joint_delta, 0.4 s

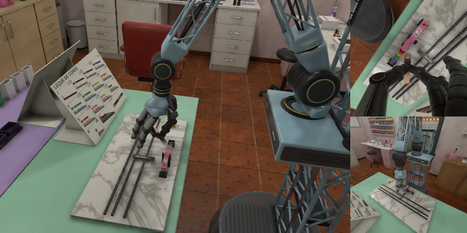R joints -10 27 0 125 0 28 -27, 576 98 120, 1 1 -100, 80 61 1, 0, tips 0 -11 175, 30 95 176, 0 8 178, -30 95 177. Torso joints 516. Camera 421 944 778, 10 -82 -56, -99 -15 5

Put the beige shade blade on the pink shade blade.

R362494424516572494800501t500517491i500500500m500471483r500500499
